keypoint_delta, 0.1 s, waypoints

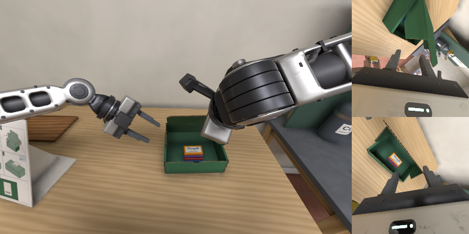R 93 233 276, 2 75 66, 40 -61 68, 64. L -79 298 300, 73 68 6, 57 -65 50, 50. Base. Camera 524, 0 62 78, 100 0 0

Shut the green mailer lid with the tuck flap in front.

R464489496515499505471486510 L481514512520455496546458478 B500500500
